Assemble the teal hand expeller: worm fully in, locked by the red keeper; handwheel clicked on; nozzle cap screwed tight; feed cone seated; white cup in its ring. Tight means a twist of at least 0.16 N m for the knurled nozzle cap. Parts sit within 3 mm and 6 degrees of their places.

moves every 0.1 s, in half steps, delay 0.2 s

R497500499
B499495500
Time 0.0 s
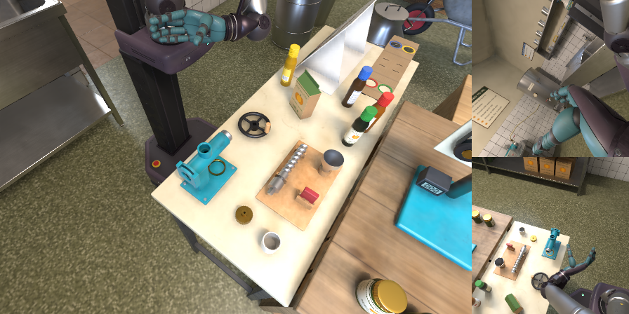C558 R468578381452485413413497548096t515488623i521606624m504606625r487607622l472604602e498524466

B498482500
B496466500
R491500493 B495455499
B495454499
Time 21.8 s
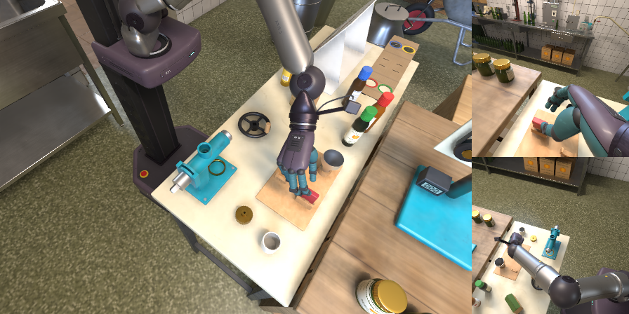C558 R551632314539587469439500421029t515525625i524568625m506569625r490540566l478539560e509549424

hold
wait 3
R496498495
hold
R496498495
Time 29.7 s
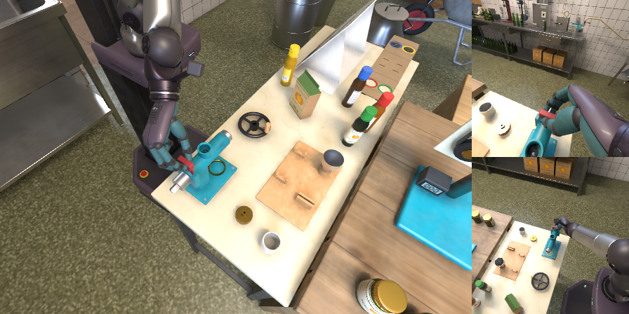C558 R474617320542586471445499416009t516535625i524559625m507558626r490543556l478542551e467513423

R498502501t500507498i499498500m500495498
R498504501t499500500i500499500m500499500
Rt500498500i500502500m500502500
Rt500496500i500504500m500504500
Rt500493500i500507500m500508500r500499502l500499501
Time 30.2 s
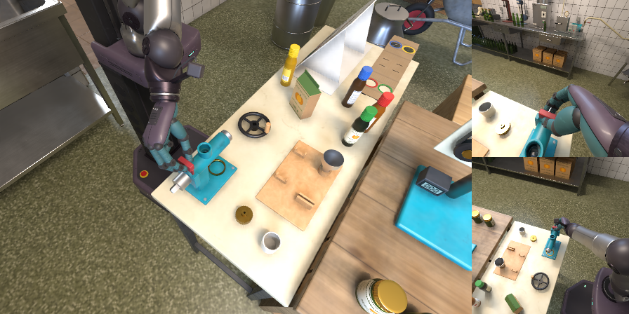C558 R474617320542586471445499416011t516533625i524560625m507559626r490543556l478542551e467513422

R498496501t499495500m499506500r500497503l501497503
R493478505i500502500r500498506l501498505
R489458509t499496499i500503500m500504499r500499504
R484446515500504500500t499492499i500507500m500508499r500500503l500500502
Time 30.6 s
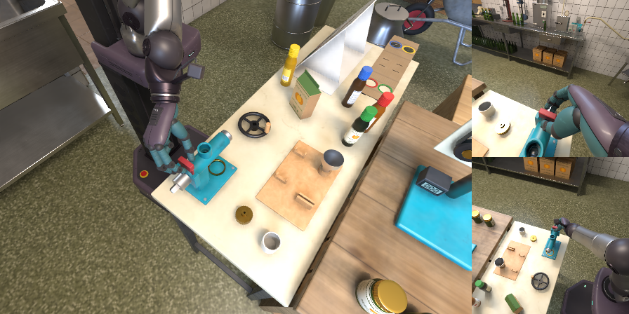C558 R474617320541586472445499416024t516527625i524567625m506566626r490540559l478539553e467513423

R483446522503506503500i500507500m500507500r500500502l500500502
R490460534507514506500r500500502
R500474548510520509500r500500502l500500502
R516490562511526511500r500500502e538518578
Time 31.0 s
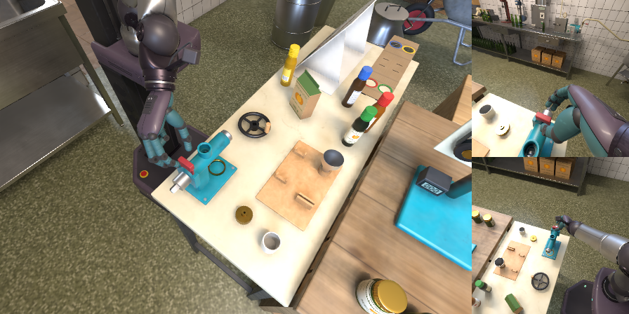C558 R471608324539587471442499418039t515520624i524574625m506574625r490540563l478539557e461510432

R533504577513530512500r500500502l500500502
R547520589515534516500
R558534595516536517500l501500501
R565548597517538517500
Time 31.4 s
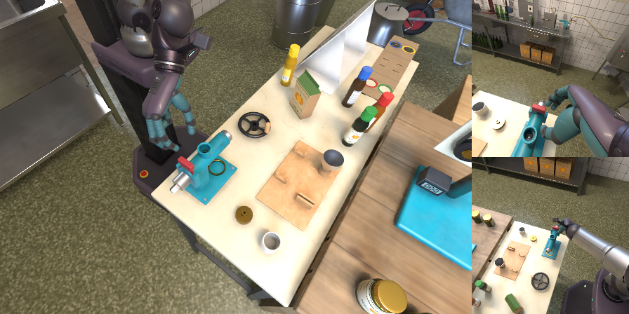C558 R475608336529592472430501429040t514519624i524574625m506574625r490540566l478539559e468514445

R567558596517538517500
R566564594517536517500
R567570592517536517500
R567572587519534514500
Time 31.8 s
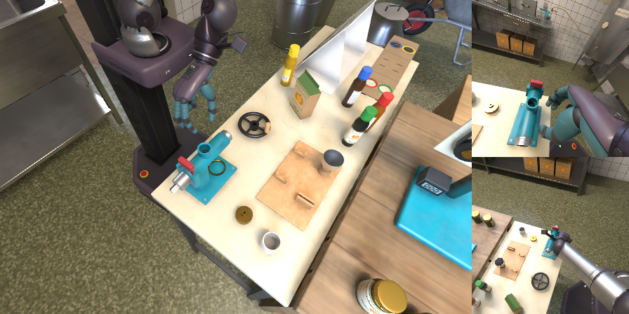C558 R485615350515596475417499444040t514519624i524574625m506574625r490540566l479539559e482525456

R568574585519534514500e565560502
R571576579519534514500e564560494
R576576575517532515500
R582576570516532513500
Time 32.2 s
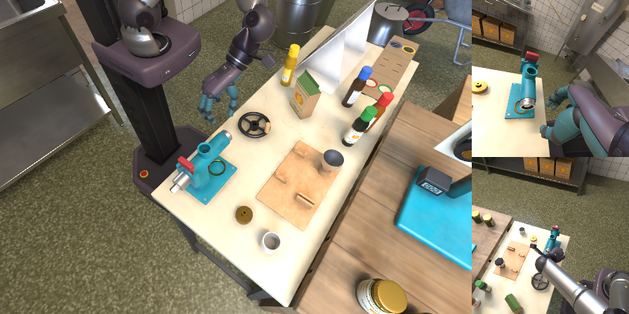C558 R498628367501599484407495464040t514519624i524574625m506574625r490540566l479539559e493535459

R588574564516532513500
R594572553518532512500
R595566544518530512500
R567548527512522508500
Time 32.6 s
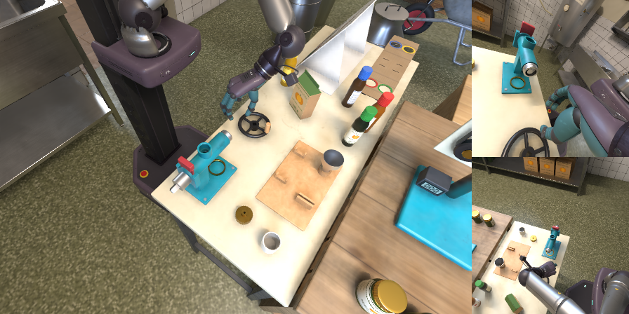C558 R512641379490599492402489481040t515519624i524574625m506574625r490540566l479539559e504548455

R534526514
R508510503
hold
hold
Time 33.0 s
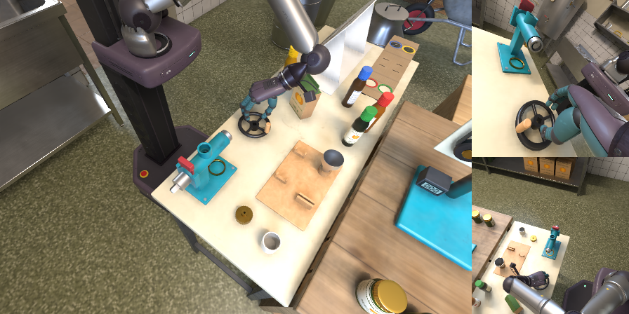C558 R521646382486599498402486490040t515519624i524574625m506574625r490540566l479539559e510556451

R497500499502500499500
R497508499
R497524497502498499500
R497538497
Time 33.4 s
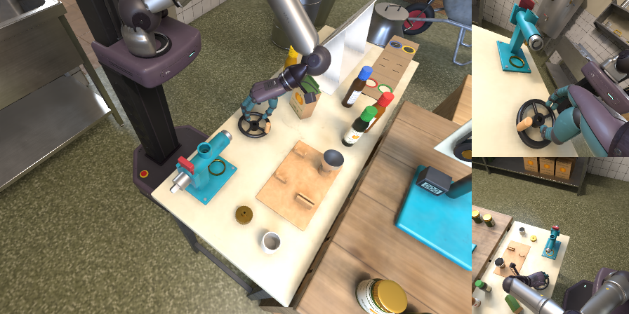C558 R521647382486599499402486490040t515519624i524574625m506574625r490540566l479539559e510556450

R497542497
R496540500t500504500i500495500m500495500
R496534500
R496526500t500504500i500495500m500495500
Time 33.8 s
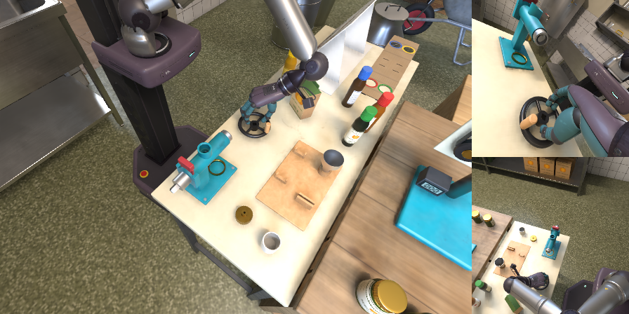C558 R521653382486599499402486489039t515519624i524574625m506574625r490540566l479539559e512559449

R497514499t500503500i500495500m500495500
Rt500500501i499500500m500500499
Rt501509498i499496499m500496498r500500499l500500499
Rt502520494i499491497m500491496r500500497l500500497
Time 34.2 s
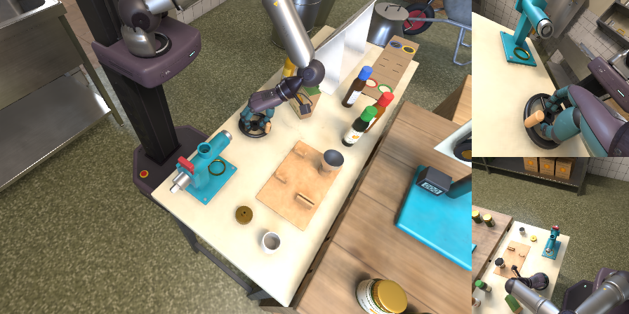C558 R521657382486599499402486489031t515523625i523569626m506569625r490540566l479539559e513561449

Rt503527491i499486496m499486495
Rr500500497l501500497
Rt502525492i499486497m499486496r500500497
R497492499l501501498
R497478499t502526491i499487496r500500497l500500498
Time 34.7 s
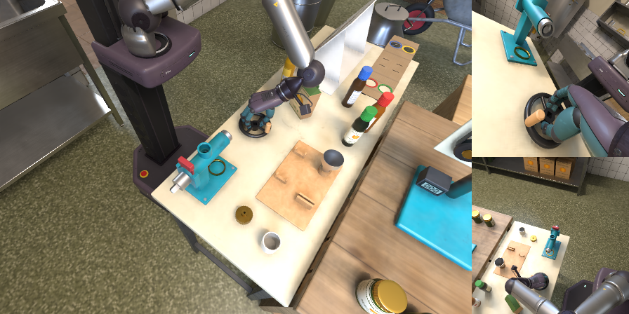C558 R521657382486599499402486489027t515526624i523567625m506568624r490540562l479539556e513561449

R497464499l500500498
R497456499r500501497l500500498
R497462499
R498476501
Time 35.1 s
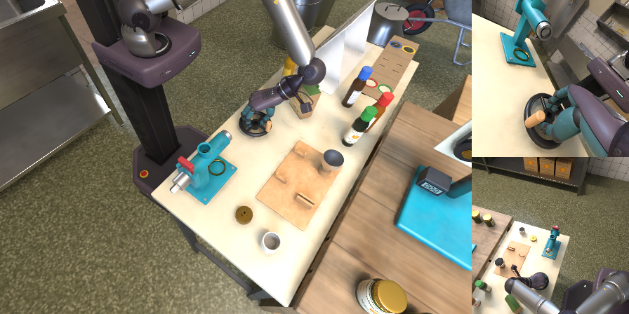C558 R521653382486599499402486489026t515525624i523566625m507567625r490540559l479540553e512558449

Rr500501499l500501499
hold
hold
R454496486502490484500r499501499l500501499
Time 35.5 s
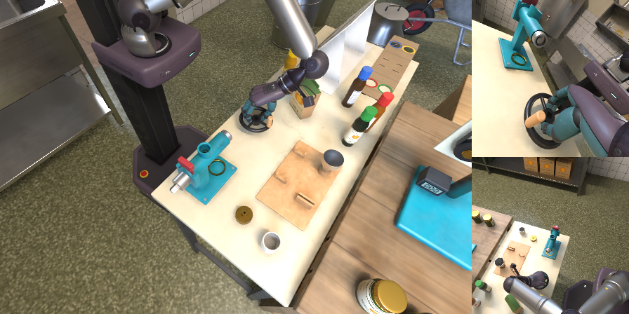C558 R521650382486599499402486489026t515525624i523566625m507567625r490541557l479540552e511557450

R410492474503478469500
R376488464504470457500
R368486462504466455500
R374484460504466455500
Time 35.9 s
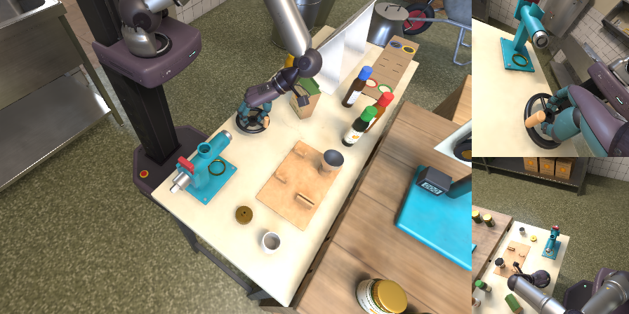C558 R513649379497600500402497482026t515525624i523566625m507567625r490542556l478542551e504546451

R379480456504466455500
R381476451504466455500
R385472445504466455500
R393470444502468456500e368408391
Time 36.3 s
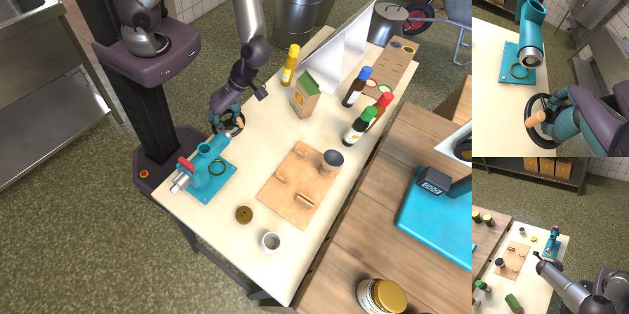C558 R491646371526596506412526461026t515526624i523566625m507567625r490542556l478542551e488526443

R403468442503468458500e368428396
R414468442502472462500e377448409
R426470444502476467500
R433470447501478471500
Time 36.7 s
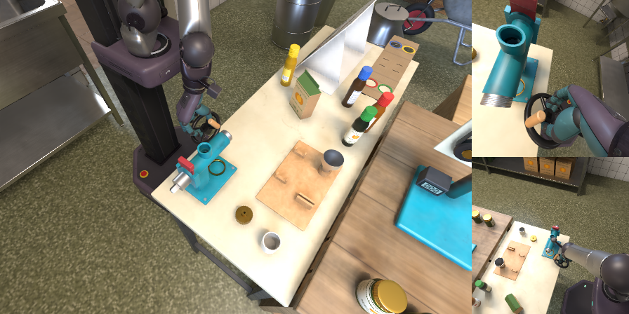C558 R475641362548587516430548447026t515526624i523566625m507567625r490542556l478542551e466512424

R437472446501478471500
R437472439501476470500
R436472431502476467500
R430472418500472463500
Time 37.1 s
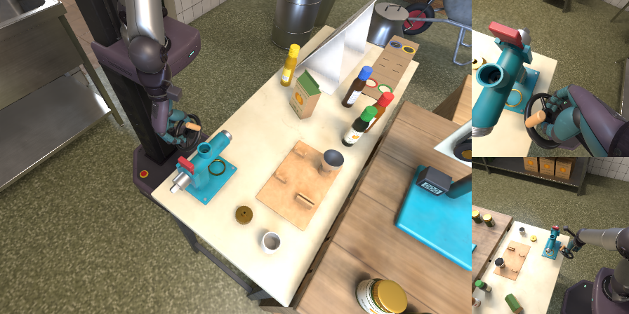C558 R465636353559577524447560440026t515526624i523566625m507567625r490542556l478542551e452510413

R427474404501470459500
R429480393502466456500
R435488386504466455500
R449496385504466455500
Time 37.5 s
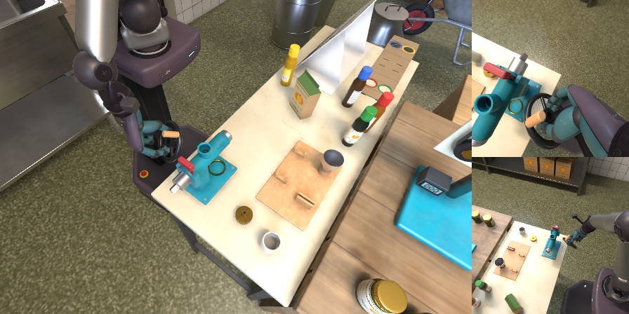C558 R454631338570562536473570434026t515526624i523567625m507567625r490542556l478542551e447515394

R465504387504468455500
R488510390504468455500
R508514397505468455500
R531512410504468455500
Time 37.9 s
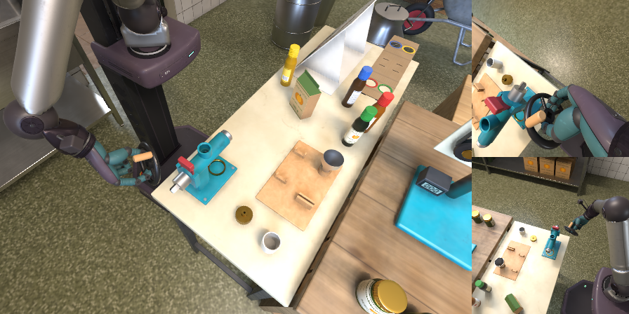C558 R448630321574544550501575433026t514526624i523567625m507567625r490542556l478542551e437531370

R549508422504470457500
R563502442503472458500
R570496459503474460500e489592451
R553494477503480471500e497568467
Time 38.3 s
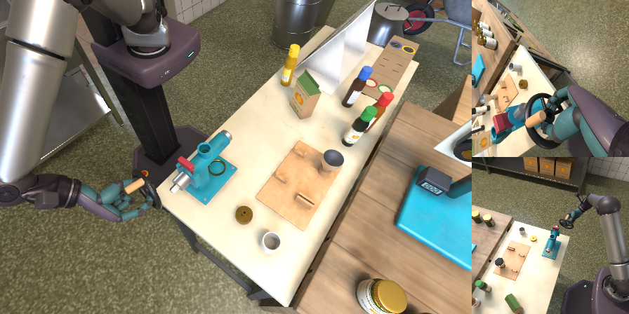C558 R454631305571521567536571440026t514526624i523567625m507567625r490542556l478542551e430550355

Rt503526491i500488496m498487494r500501499
hold
hold
hold
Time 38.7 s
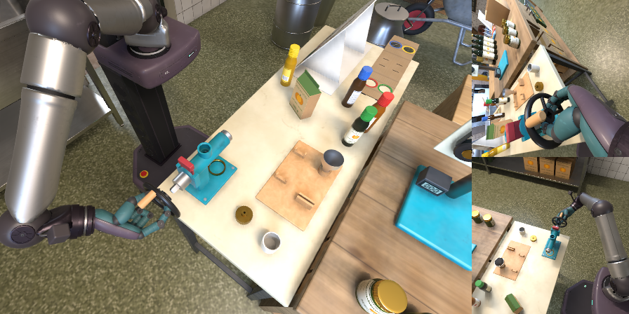C558 R461631302567511574550567445026t514526624i523567625m506567625r490542556l478542551e429559351

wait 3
R501498504
hold
hold
R501498504
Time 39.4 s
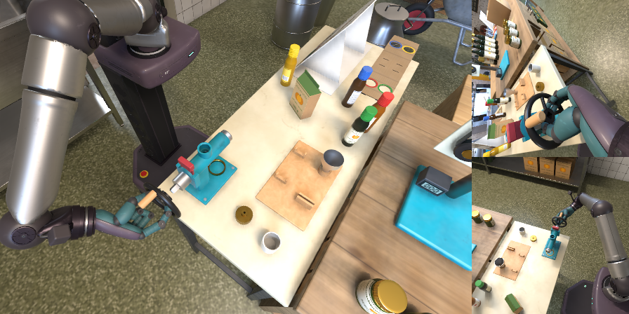C558 R461631302567511573550567445027t514525624i524567625m506567625r490543556l478542551e429559351

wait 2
R502498506
R504496509500498500500
R507496512
R509496516
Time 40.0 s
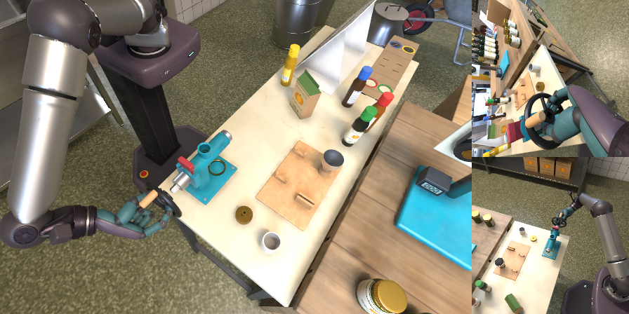C558 R462631302567511574550567445027t514525624i524567625m506567625r490543556l478542551e430558351

R512498519
R512498519
R509498516
hold
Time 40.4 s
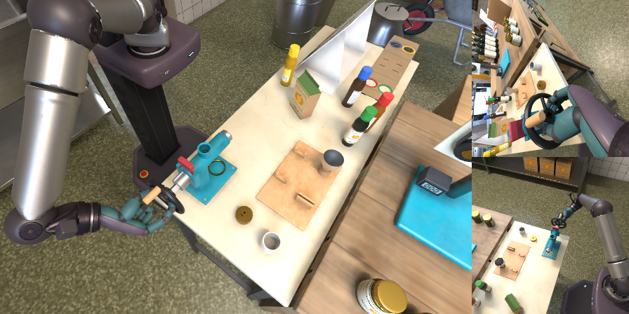C558 R463630305566511574550567445027t514525624i524567625m506567625r490543556l478542551e431556352

hold
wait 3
R506498510
R512498519
R517498526
